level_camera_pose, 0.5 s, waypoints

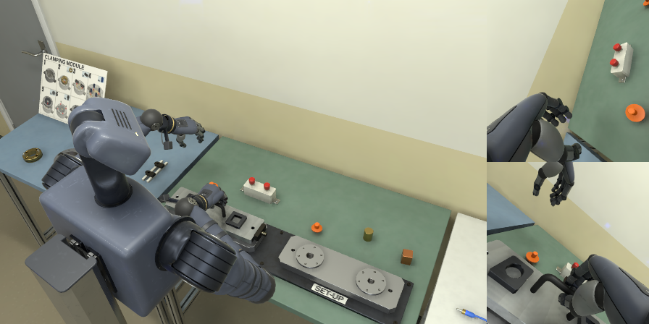R -173 1116 1038, 14 94 32, 39 -35 85, 1, tips 16 37 124, 21 55 126, 4 52 124, -12 53 121, -29 50 109. L -256 1025 1267, -1 94 34, -93 12 -35, 44, tips 15 -17 125, 21 -77 126, 4 -77 126, -13 -77 122, -28 -79 109. Camera 2078, -4 67 74, 100 6 0
R457779509514594532539465585001t500500500i500500500m500500500r500500500l500500500 L436756567499594534407512465044t500500500i500500500m500500500r500500500l500500500

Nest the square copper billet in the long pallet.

R457779509514594531539466585048t499477500i500524499m500525502r500526500l500529501 L436756567499594534407512465045t500499500
